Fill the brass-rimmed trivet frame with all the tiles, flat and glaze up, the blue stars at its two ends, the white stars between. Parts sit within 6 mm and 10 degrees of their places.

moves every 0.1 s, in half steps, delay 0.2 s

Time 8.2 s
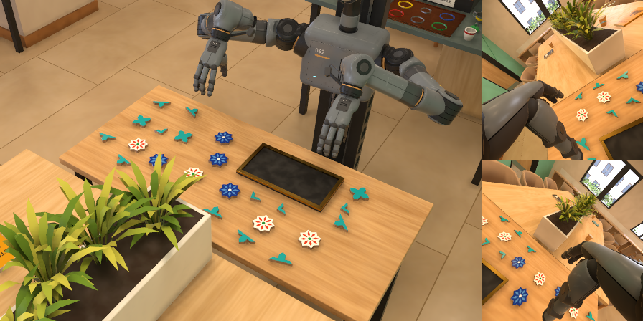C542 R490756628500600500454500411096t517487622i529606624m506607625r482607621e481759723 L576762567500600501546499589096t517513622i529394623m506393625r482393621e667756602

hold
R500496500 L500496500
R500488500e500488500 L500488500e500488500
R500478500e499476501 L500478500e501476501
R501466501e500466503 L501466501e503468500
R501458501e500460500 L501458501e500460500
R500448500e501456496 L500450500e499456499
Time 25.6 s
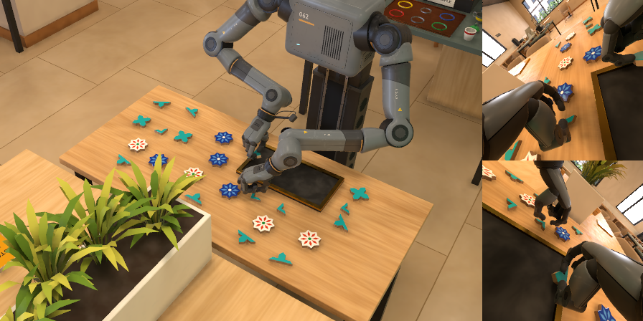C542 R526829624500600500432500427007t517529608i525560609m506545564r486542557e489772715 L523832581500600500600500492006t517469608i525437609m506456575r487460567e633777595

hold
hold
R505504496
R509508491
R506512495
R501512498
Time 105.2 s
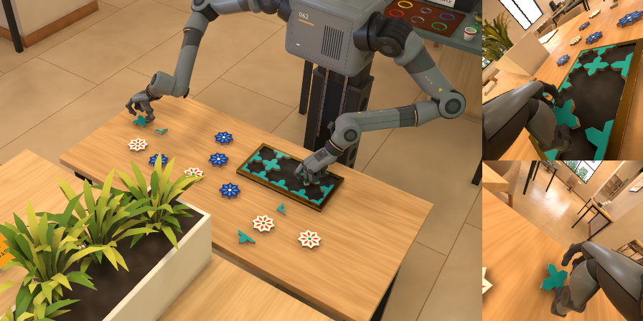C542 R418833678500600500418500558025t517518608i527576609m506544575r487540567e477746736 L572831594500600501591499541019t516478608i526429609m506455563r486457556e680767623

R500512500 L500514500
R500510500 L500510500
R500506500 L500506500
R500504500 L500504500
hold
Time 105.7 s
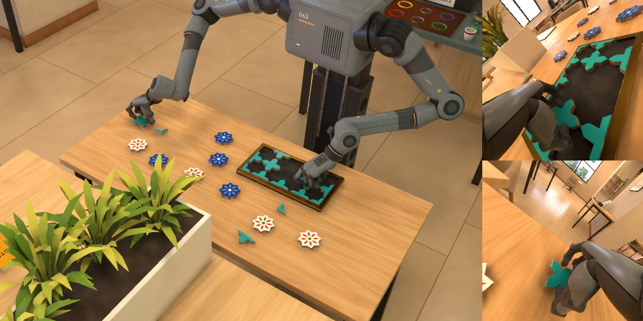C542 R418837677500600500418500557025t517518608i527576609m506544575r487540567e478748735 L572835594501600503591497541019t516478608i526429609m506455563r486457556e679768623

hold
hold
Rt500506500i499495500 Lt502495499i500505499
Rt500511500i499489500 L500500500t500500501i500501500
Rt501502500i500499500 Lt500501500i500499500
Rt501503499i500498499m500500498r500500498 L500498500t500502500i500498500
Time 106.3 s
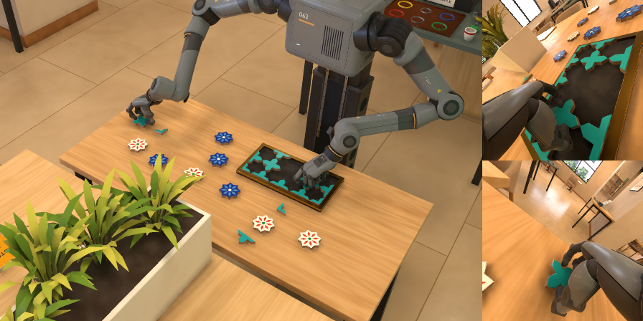C542 R418838677500600500418500557021t517520608i526573609m506544575r487540567e478748734 L572835594501600503591498541019t516478608i526429609m506455563r486457556e679768623

Rt502506497i500495497m500500497r500500497 L500492500t500503500i500497500
R500498500t501508497i500493497 L500484500t500500499i500500499
R500492500t501509497i500491497m500500497r500500497 L495470494500504500500t500505500i500495500m500501505r500502504
R503484500500498500500m500500497r500500497 L489458485500508500500t501510505i501490506m500500506r500501505
R515466493500494500500m500500497 L475460470500516500500t501511507i501491507m500500506r500501505
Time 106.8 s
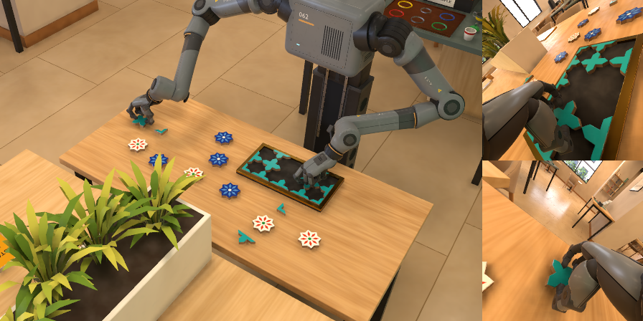C542 R418837677500600500418500557018t517523607i526572609m506544572r487540564e478748735 L572833594501600503591497541022t516480608i526428609m506455564r486457556e679768623

R532448483500486500500m500500497r500500497 L462470461500524500500t501507506i501495506m500500506r500501506
R560450467501472498500e495456524 L458484453500528500500i500497504m500501505r500501505
R586462451501460498500m500500497r500501497e498462520 L454494450500530500500t500501502m500501504r500501504
R605480445500452500500e503480517 L454498448499530502500r500500502
R612494442500448500500m500500497r500501498e504496508 L454498448499530502500t500501501m500500501
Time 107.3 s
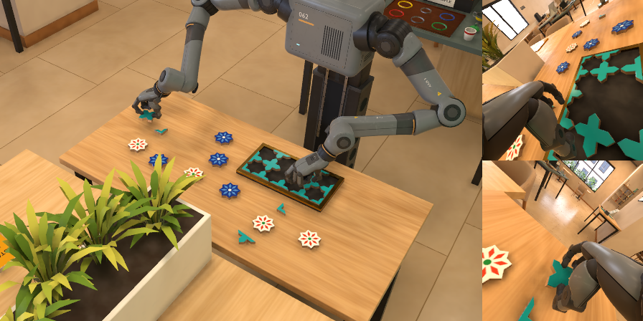C542 R428827672500600500410500544018t517523608i526571609m506544568r487541560e477741739 L563825584502600503598498522038t517491615i527416617m506456573r487460565e674764606

R613500440501448498500e505510503 L454498448499530502500
R612502439501448498500e505520496 L451498448499530502500
R612504439498448499500m500501499r500501499e505524493 L453500449499530502500
R613502438498448499500e504528488 L454498448499530502500
R613502441501448498500e504534481 L453498449500530500500
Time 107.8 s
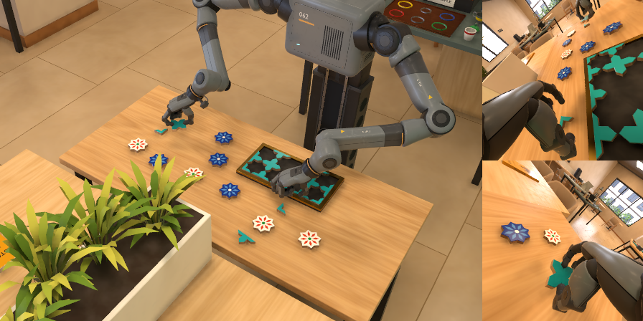C542 R459825656499600501400499496018t517523608i526571609m506544564r487542557e478741741 L550825570501600501600499492040t517492616i527416618m506456575r487460566e659759588

R613500441501448498500e505538476 L453500449500530500500
R613502441500448497500e505540472 L454508450499530502500
R612502439498448499500e505542465 L454514450499530502500
R612500439498448499500e507544459 L460516457499526502500
R612500439501448498500e507544451 L468518465499520502500
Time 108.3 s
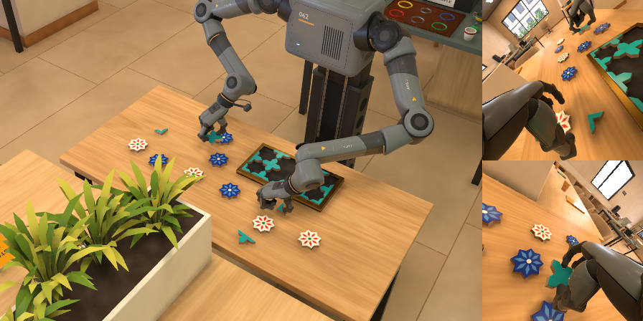C542 R490825640500600500414500448019t517523608i526571609m506545564r486543556e480751735 L537826556501600501593500464040t517492616i527416618m506456575r487460566e640757578

R613500440501448498500e508542444 L482516477497514500500
R613502440500448497500e508538437 L491510489498508499500
R613500440500448497500e510536431
R612500439498448499500e513532423 L500502500
R613506438498448499500e517530417
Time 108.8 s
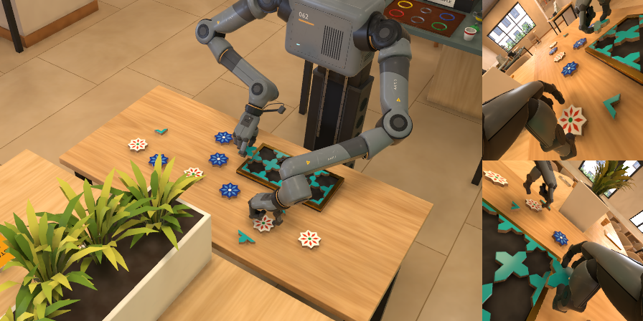C542 R521825623500600500450500413019t517523608i526571609m506545564r486543556e482763720 L530830549500600500587500451040t517492616i527416618m506456575r487460566e623757576

R610512441501450498500e520524413 L500500500
R595514449501456498500e520518423
R575514460500466497500e520510438
R548512473500478497500
R525506486500488497500
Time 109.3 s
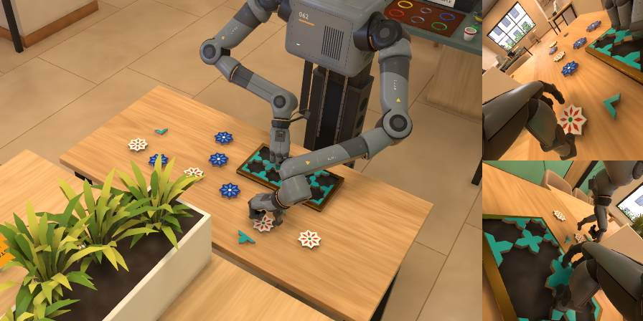C542 R550828608499600500494500400019t517523608i526571609m506545564r486543556e487771698 L530830549500600500587500451040t517492616i527416618m506456575r487460566e623757576

R508504496
R501502498500500500500
R500500500
hold
hold
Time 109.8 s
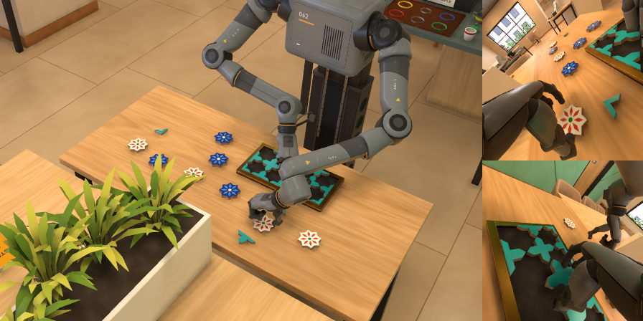C542 R555829605500600500502500400019t517523608i526571609m506545564r486543556e489772692 L530830549500600500587500451040t517492616i527416618m506456575r487460566e623757576

R498508503498502499500 L500510500
R498514506498502496500 L499520502
R499516504 L499522502
R500516500 L499518502
R500514500 L500516500
R500510500 L501514498
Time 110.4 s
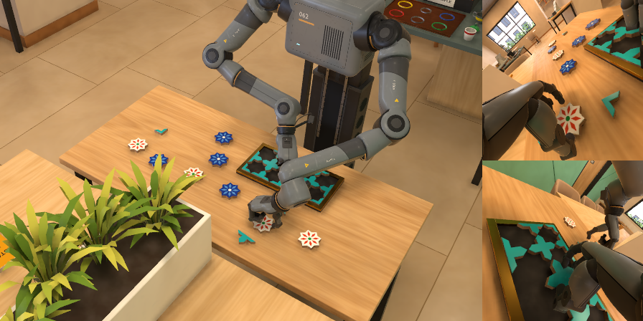C542 R555831606501600499501499400019t517523608i526571609m506545564r486543556e489772694 L530834549500600500587500451040t517492616i527416618m506456575r487460566e622758577

R500506500 L500508500
R500504500 L499504502
hold
hold
Rt503509498 L500500500
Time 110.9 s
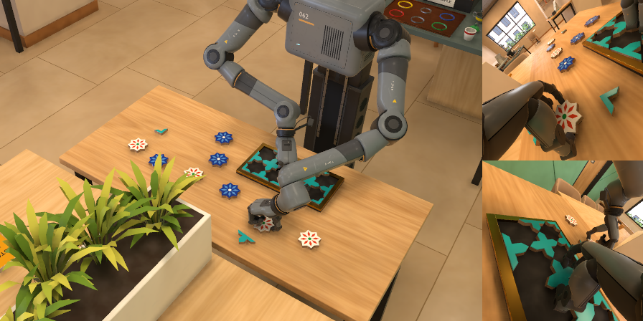C542 R555834606502600499501499400019t517523608i526571609m506545564r486543556e490773694 L530837549500600500587500451040t517492616i527416618m506456575r487460566e620759578

hold
L500500500t500497496i500502496
R502502501 Lt500491491i499508491
Lt500495498i500502499
Lt500496502i500504502m500500499r500500499
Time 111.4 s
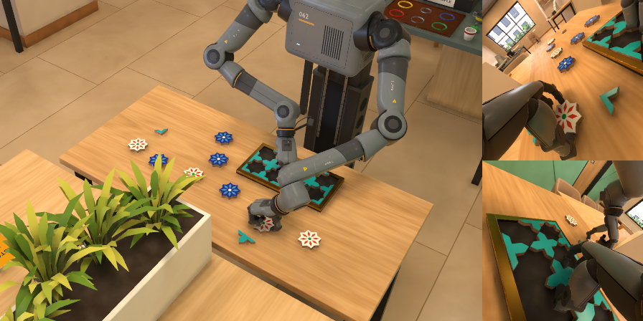C542 R555834606502600499501499400019t517523608i526571609m506545564r486543556e490773694 L530837549500600500587500451039t517492616i527416617m506456575r487460566e620759578

Rt502507498i499493497 Lt501499504i500502504m500500497r500500497
R500500500t501502499i500497499 Lt501497499i500505498
Rt500499500i500501500 Lm500500497r500500497
R500498500t500498500i500502500 Lm500500498
R500496500t500498500i500503500 L500500500m500500498
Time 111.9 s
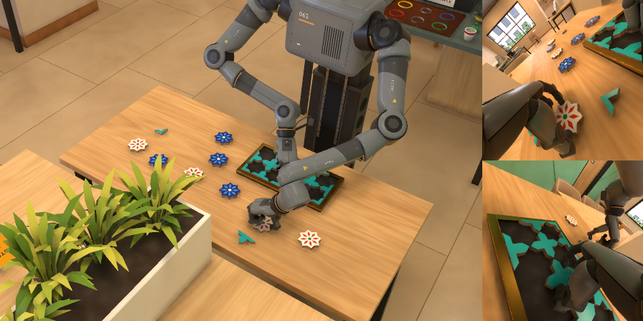C542 R556834606502600499501499400019t517523608i526571609m506545564r486543556e490773694 L530836549500600500587500451033t517487614i527420616m506456572r487460564e620759578

R500492500t500496500i500503500m500500501r500500501 L500494500r500499499
R498484499m500499505r500499505 L502488501
R486472500500506500500t500492503i500506503m500500506 L506468509499496502500
R464466499500512500500t500490507i500507507m500500506r500499505 L512450518499494502500t500495499i500504499m500500499r500500499
R431468500499522502500t500492507m500500506r500499505e472478522 L525452535500488500500t500494499i500505499m500500498
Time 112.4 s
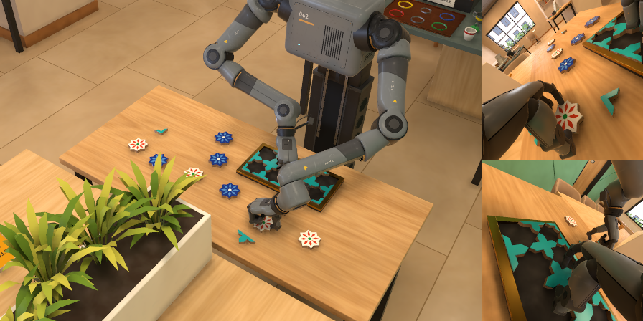C542 R555832606502600499501499400024t517519608i527575609m506545565r487542558e490773694 L530836549500600500587500451032t517487612i527421613m506456570r487459562e621759577

R401474501499532502500i500505505r500499505 L535462551500484500500r500500498
R384486501502540501500t500498503i500503503m500499503 L540480561502480501500t501493499i500506498m500500498
R377496501502542501500 L541492563502480501500t501492499i500507498r500499498
R374500501500542500500t500499501m500500501e479476534 L543500564501480498500i499508498m500499498
R372500500500542500500 L543502564501478498500t501491499i499509498m500499498r500499498
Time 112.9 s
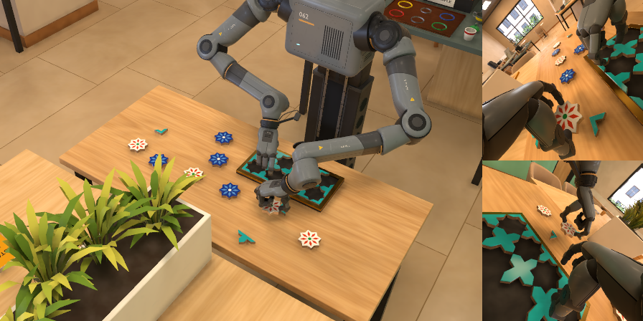C542 R534825605501600499476499403038t517509616i527584617m506544574r487541566e484768701 L537825560500600499593500463032t517487612i527421613m506456568r487459560e640757578

R374498499500542503500 L541502566502478501500
R375500500500542503500 L541502566502480501500
R374506501502542501500e490484507 L543506564500480500500t501490499i499510498m500500498r500500499
R377514501502540501500e490486500 L540512561500480500500
R392516500499534502500 L533514553502482501500
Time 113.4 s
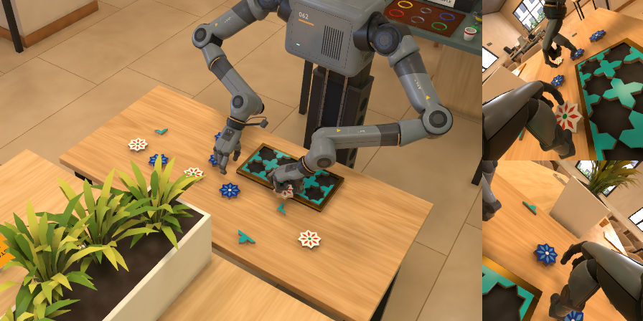C542 R499825605501600499440500420039t517508617i527584618m506544575r487541566e479762709 L549825577500600500598500482032t517487612i527421613m506455565r487458558e658758586

R415516499499528502500 L529514542500486500500
R446514501502518501500 L519510528500492500500
R473510500502510501500 L511508515500496500500
R488504499
hold
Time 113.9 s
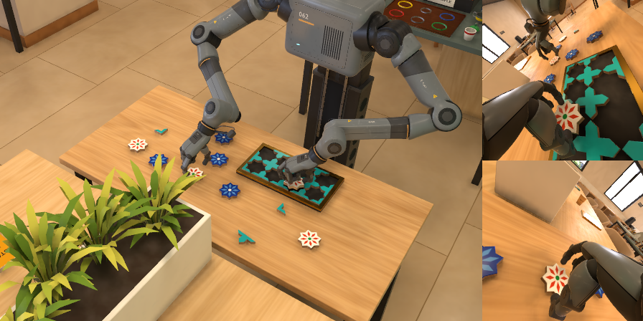C542 R473829605501600500420501441039t517508617i527584618m506544575r487541566e478761708 L558828590500600500600500497032t516487612i527421614m506455564r486458557e669762598

L500500500
hold
hold
hold
R500508500 L500502500508500499500
R498516499 L500502500516502499500
